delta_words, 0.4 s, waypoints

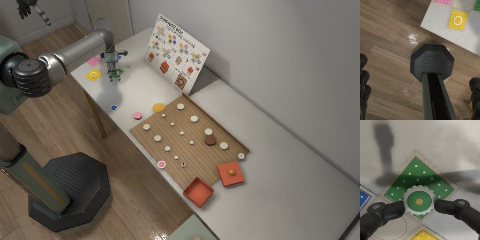R -387 1220 1234, -1 100 0, 19 0 -98, 33, tips 0 -27 129, 23 89 139, 0 24 131, -23 94 136. L -703 856 1216, 0 100 0, 88 0 -47, 126, tips 0 76 145, 23 -74 147, 0 -74 147, -23 -74 147. Base. Camera 1252, 1 82 58, 100 -1 0

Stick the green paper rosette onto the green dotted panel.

R left 4 down 19 tipnear 3 tipright 1 close 14t500503499i500500500m500497499r500500500 L right 0 B500500500
